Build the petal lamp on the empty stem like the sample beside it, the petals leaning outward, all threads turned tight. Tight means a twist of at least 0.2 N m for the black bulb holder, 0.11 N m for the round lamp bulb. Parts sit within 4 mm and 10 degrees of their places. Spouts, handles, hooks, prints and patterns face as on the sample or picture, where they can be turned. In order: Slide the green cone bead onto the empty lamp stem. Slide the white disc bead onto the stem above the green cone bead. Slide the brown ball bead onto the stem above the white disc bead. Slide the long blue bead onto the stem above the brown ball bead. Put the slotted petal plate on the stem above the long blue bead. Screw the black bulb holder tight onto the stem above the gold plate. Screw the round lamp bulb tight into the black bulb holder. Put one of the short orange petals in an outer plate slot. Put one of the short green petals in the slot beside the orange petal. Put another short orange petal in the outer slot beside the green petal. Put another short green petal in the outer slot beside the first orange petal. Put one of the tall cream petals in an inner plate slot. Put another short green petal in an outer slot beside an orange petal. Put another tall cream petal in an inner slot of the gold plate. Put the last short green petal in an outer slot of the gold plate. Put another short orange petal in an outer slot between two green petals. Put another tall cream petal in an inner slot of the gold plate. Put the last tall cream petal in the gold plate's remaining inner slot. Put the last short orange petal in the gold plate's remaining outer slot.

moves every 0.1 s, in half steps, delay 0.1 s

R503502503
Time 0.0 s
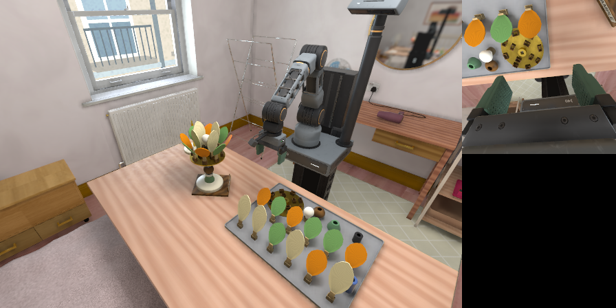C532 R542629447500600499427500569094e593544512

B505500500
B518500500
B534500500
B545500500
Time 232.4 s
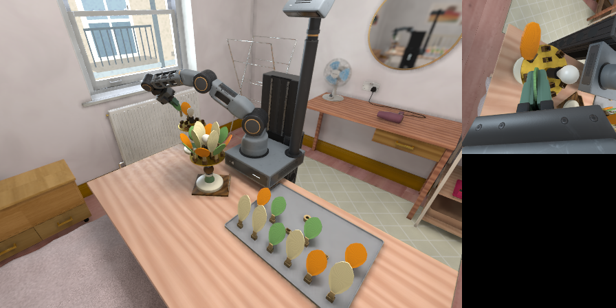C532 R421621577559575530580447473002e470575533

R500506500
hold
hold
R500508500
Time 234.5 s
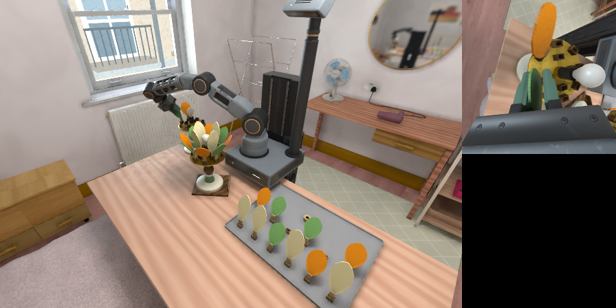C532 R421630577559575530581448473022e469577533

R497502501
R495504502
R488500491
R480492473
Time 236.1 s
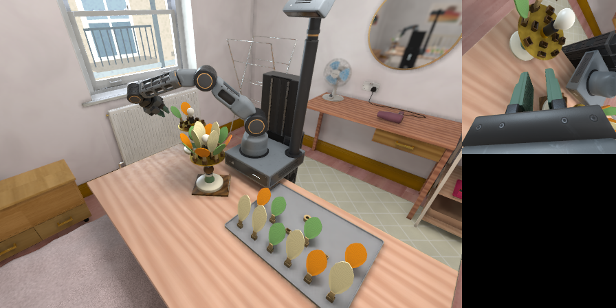C532 R415614532543570557580441512022e477561506

R513470419502462494500
R518472419500462494500
R523476421500464494500
R526478424502464494500
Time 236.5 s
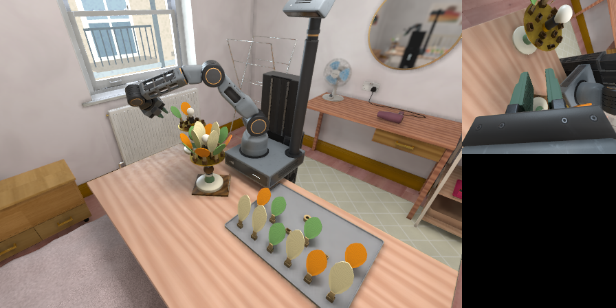C532 R418607515528568568570437533022e486555498

R532480426502464494500
R538482427502464494500
R542486428503462493500
R546488430503462493500
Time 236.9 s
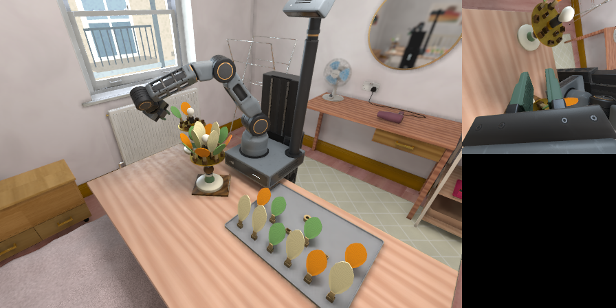C532 R426603498511565575556434550022e497549493

R551488432502464494500
R556490431502464494500
R558492432503464493500
R559494433505464493500
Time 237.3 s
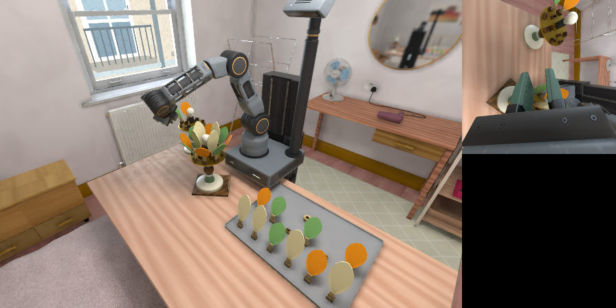C532 R437601483492563577536430561022e509545492

R562496436504464495500
R567498435502464494500
R571500437503464493500
R573502436505464493500
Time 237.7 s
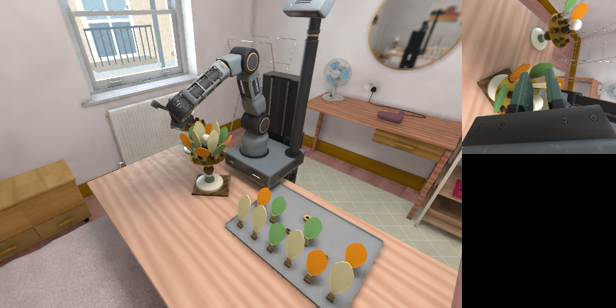C532 R452600468473562574515427567022e518542493

R575502436505464493500
R579502438503464493500
R581504438503464493500
R583506437505464493500
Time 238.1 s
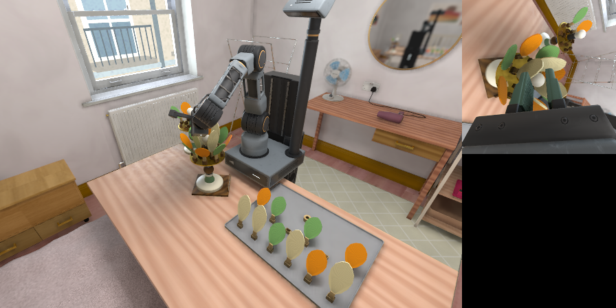C532 R469600454456561566493424565022e525541494

R583508437505464493500
R583510437505464493500
R581512438505462493500
R581514437502462494500
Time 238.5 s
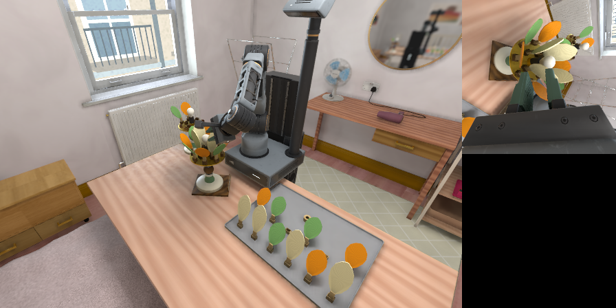C532 R487602441442561554472423557022e530541492

R581516437502464494500
R581518437505464493500
R580520436505464493500
R580522436505464493500
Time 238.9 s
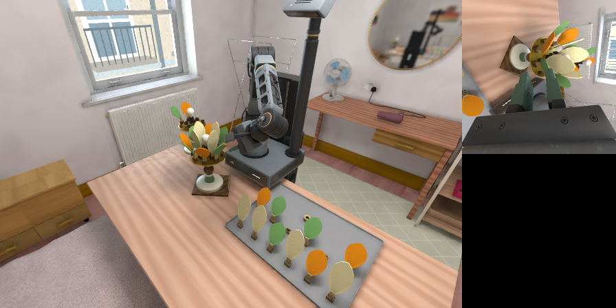C532 R505606427431562537454423544022e534543486

R577526437505462493500
R577530437505462493500
R575532436503464493500
R574534438503464493500
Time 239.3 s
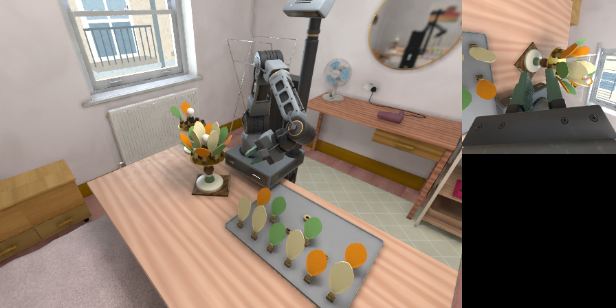C532 R523611414426564519441424526022e541546478

R573538437505462493500
R573542437505462493500
R570546439503462493500
R569550441504462491500
